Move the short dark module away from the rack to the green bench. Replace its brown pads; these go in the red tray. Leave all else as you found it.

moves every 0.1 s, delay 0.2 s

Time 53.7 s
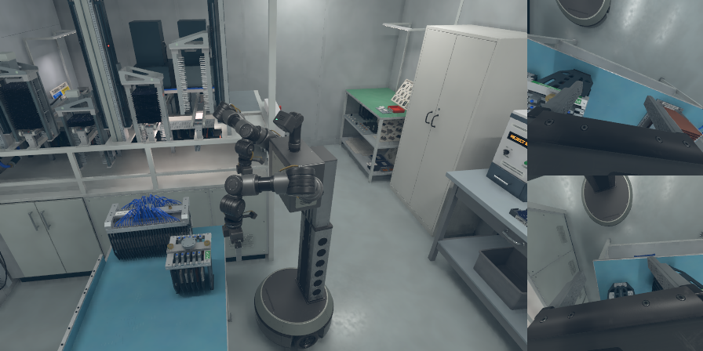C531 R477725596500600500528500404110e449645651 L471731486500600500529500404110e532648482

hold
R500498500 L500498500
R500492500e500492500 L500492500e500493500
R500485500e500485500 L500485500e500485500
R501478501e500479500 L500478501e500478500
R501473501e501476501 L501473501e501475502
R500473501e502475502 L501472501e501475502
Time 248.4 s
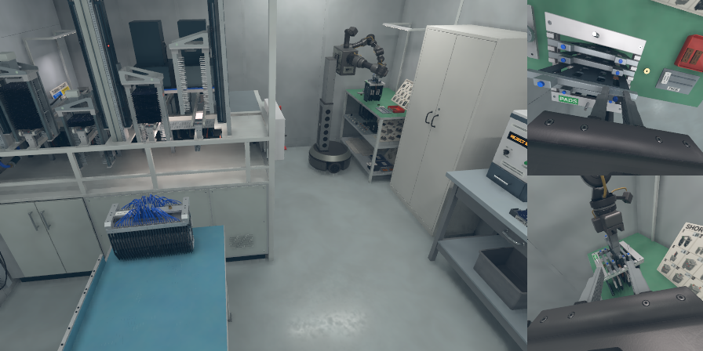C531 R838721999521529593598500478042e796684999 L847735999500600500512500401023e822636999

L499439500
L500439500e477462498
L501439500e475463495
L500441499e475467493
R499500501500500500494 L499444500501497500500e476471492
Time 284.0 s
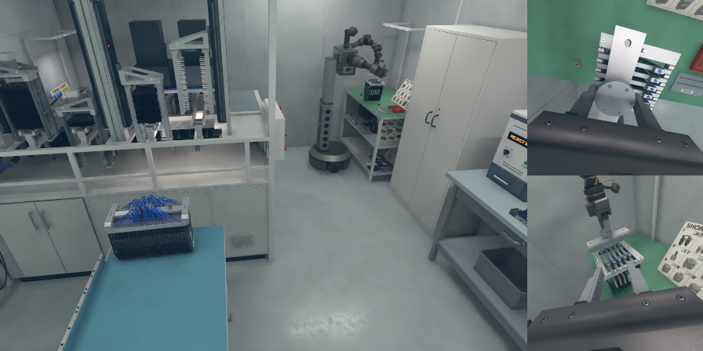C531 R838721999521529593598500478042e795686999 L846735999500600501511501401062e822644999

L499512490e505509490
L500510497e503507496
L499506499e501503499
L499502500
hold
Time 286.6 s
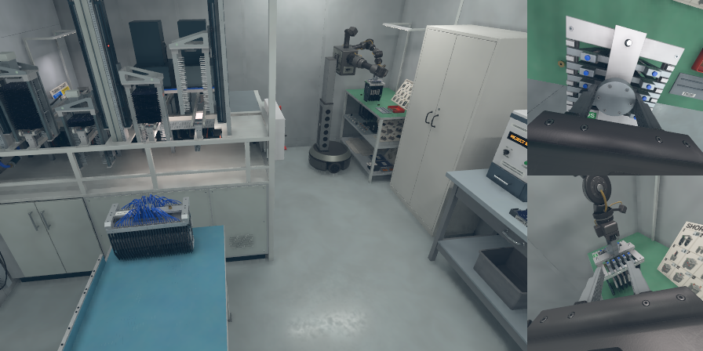C531 R838721999521530593598500478042e795687999 L846751999500600500511500401062e827655999

hold
L499501500500500500515
hold
hold
hold
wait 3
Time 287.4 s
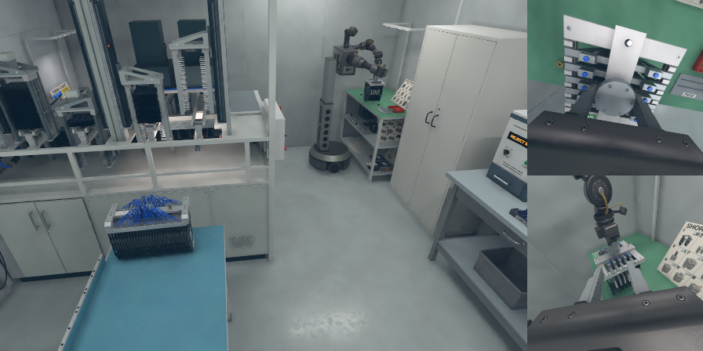C531 R837721999521530593598500478042e795687999 L846751999500600500511500401066e827656999

L500500501
L500499501
L500495501500498500500
L500489500500496500500
L500480500500491500500
L499472503500487500463
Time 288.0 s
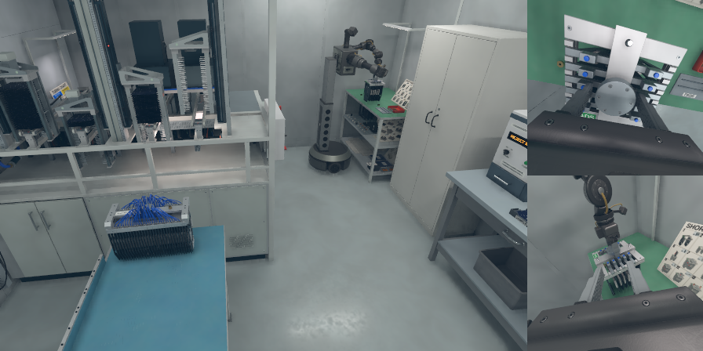C531 R837721999521530593598500478042e795687999 L846750999500600500513500401077e826655999

L495471516500481500500
L489477532500476500500e486478530
L485488546500474500500e482480540
R500500502 L482496554500475500500e479489547
R500505502497500500500 L481499557500475500500
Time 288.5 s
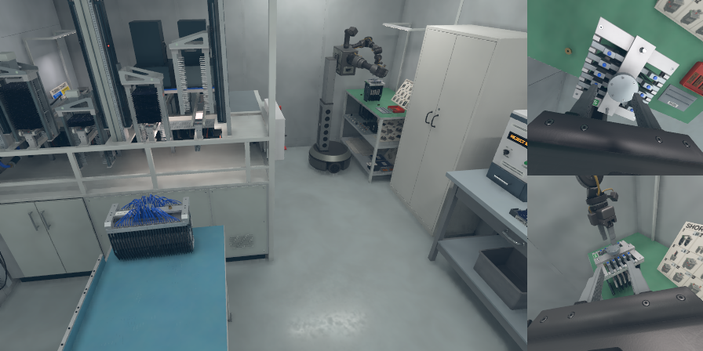C531 R838721999521529593598500478042e795687999 L843738999500600500543500410047e821645999

R502512502494499500500 L481500556500475501500
R504524502490498501500 L482504554500474501500
R506536502485497502500 L482510554501472501500
R508549504478496502500e532498522 L483521550501469500500e475517540
R510559505473496502500e542497532 L485533545500466500500e478523535
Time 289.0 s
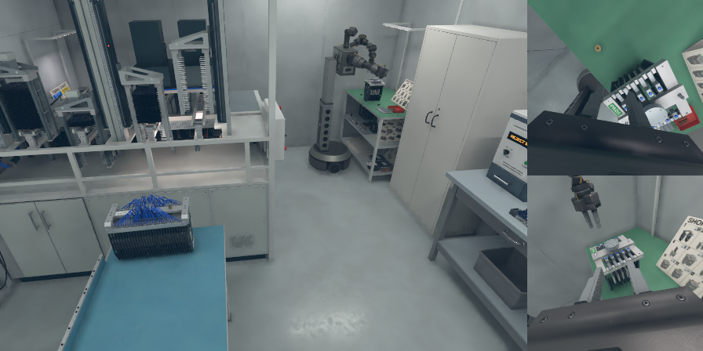C531 R838728999519539590598499480042e800687999 L834739999500600500579500438040e808648999

R511565504470495503500e547498541 L490548533500465500500e488533524
R512568503469495503500e549501550 L494559521500466500500e498541512
R513568502468495503500e549502559 L497565510500468500500e504545502
R512567501468495503500e547505568 L499566503500470500500
R511565501469495503500e542507575 L499564500500472500500
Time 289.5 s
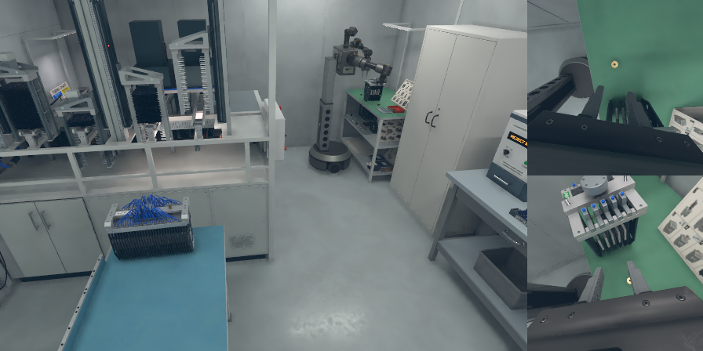C531 R844760999509578562599496490042e823688999 L828761999500600500600500494040e803665999

R510562501470495502500 L500561500500474500500
R509553501473496501500 L500551500500478499500
R507544501477497501500 L500541499500483499500
R505533500483498501500 L500530498500487499500
R503523499488498501500 L500521498500491499500
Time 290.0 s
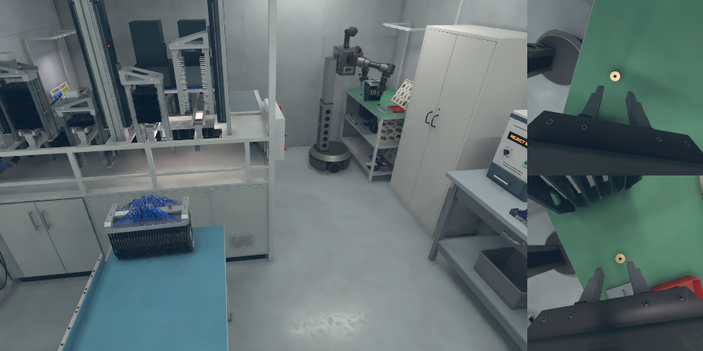C531 R850791999502599517600498500042e838694999 L828792999499600500592501539040e805686999

R502514499493499501500 L500512498500494499500
R501508500496500500500 L499507499500497500500
R500503500498500500500 L500503500
R500501500
L500500500
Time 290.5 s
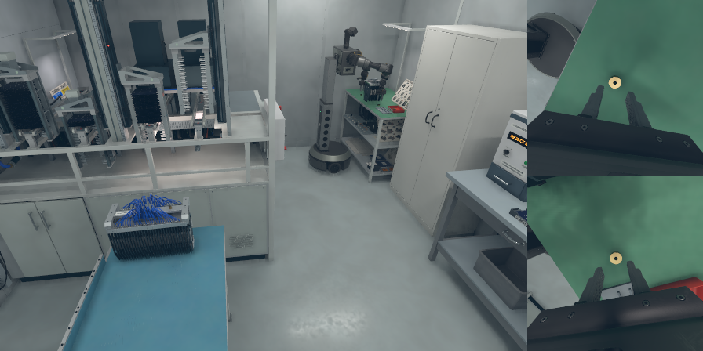C531 R851800999500600500600500503042e839697999 L828801999500600500586500550040e805692999

hold
hold
R500505500 L499504500
R500511501 L499510500
R500520501 L500520500
R501526500 L500525500e503515491
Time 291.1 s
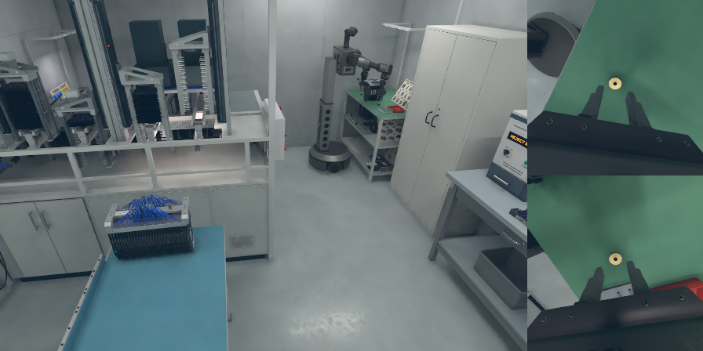C531 R851803999500600500600500503042e839699999 L828803999500600500586500550040e805693999

R501526500 L499525500
R501521500 L500520500
R500514500 L499514500
R499508500 L499508500
hold
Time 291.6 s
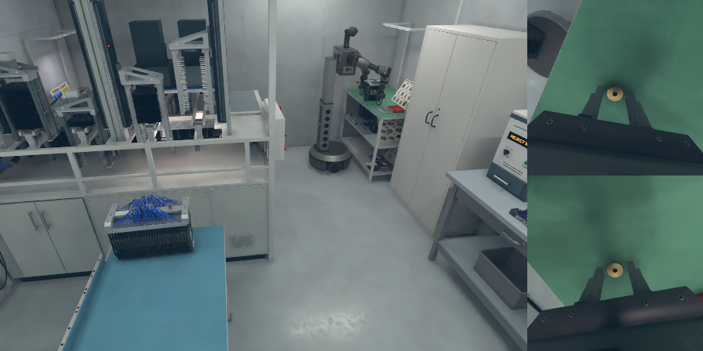C531 R852814999500600500600500503042e837706999 L828814999499600500586501550040e805700999

L500501500
R501500499
R501500499500500500460 L500500500500500500460
R500500499500500500460
R500500500500500500460
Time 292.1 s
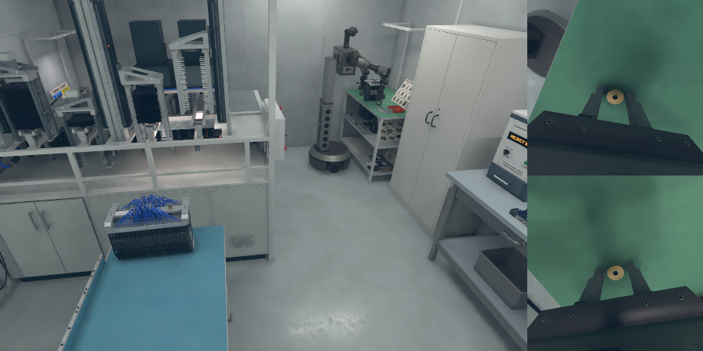C531 R851815999500600500600500503042e837707999 L828815999500600500586500550040e805701999

R500500500500500500464
hold
hold
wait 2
L500495499500499500500
R499499500 L500488499500497500500
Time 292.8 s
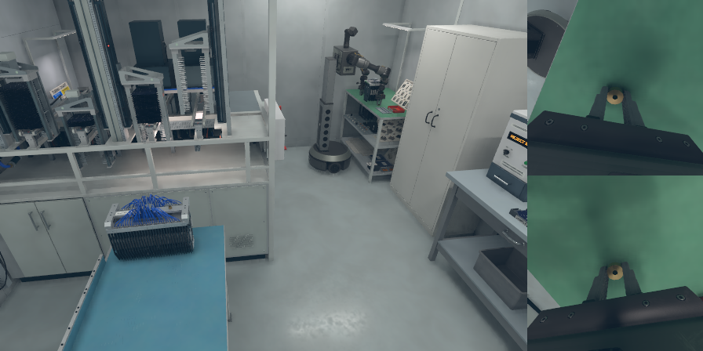C531 R852815999500600500600500503025e837707999 L828815999500600500586500550026e805701999

R499495500500498500500 L500478500500495500500
R500488500500496500500 L500468500500492500500
R500478500500493500500 L500455500500490500500e499471511
R499467500500490500500 L500445500500488500500e499462512
R500454500500485500500 L500437500500486500500
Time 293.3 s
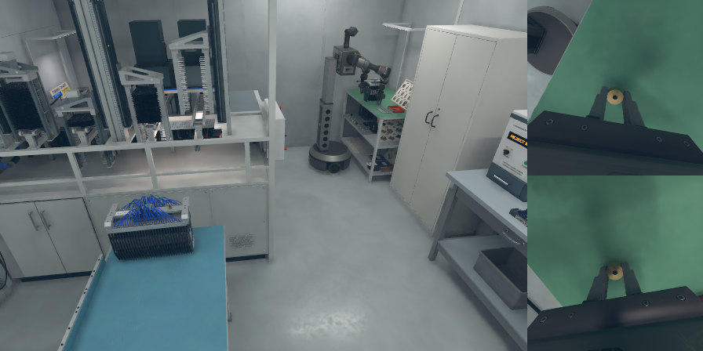C531 R851812999500600500600500507025e838703999 L828804999500600500582500558026e804693999

R500445500500482500500 L499434499500484501500
R500437500500479500500 L500431500501484501500
R499432500500478500500 L500431500501484501500
R499431499499477501500 L502432498500484501500e495455502
R499431500499477501500 L507434494500483501500e498446496
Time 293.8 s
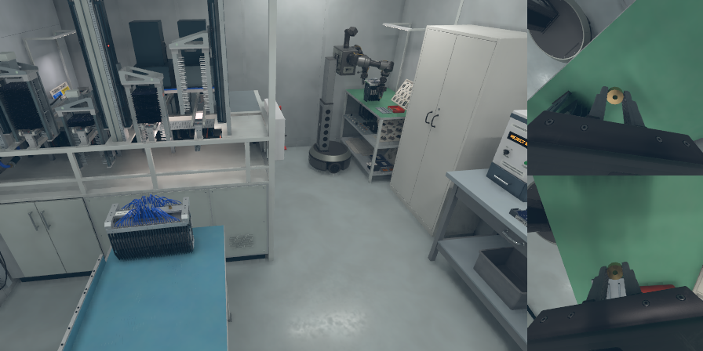C531 R852781999501600501592499540025e842681999 L828767999501600500562499579026e801672999

R498431504499476501500 L517442485500481501500e507447483
R496433508500475501500 L527452476500481501500e516452469
R490442520500473501500e494452514 L536468468500482501500e524469462
R484454531500472500500e492452530 L542482464500484500500e528486459
R478469544500473500500e492462543 L546493462500485499500e530497455
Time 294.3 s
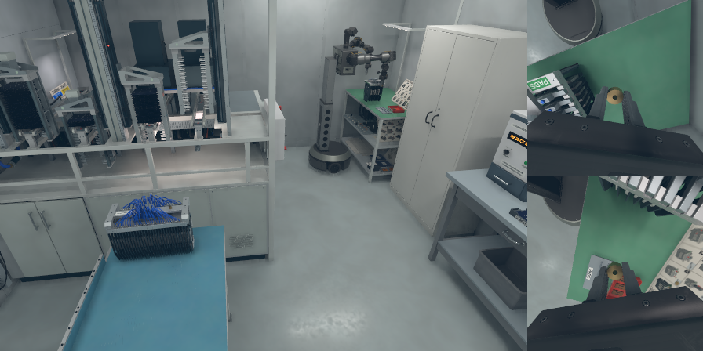C531 R849748999500600500566500575025e840655999 L838741999499600500534500594026e806648999

R475483551499476500500 L545498463500486499500
R472493554499479501500 L542500460500487499500
R472497554500480501500 L538500455500489499500
R473499551501480500500 L528500450500493499500
R473500549501481500500 L520500446500496499500
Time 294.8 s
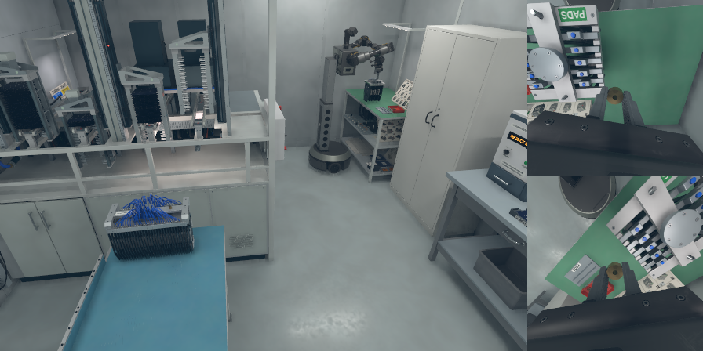C531 R838739999500600499532501595025e837644999 L858739999499600500512500599026e821649999

R476501544501484500500 L511501451e512503455
R480503536500487500500 L505503461e508502464
R487507524500491500500 L503507475
R493511514500495500500 L502512486
R498511506501498500500 L501512494
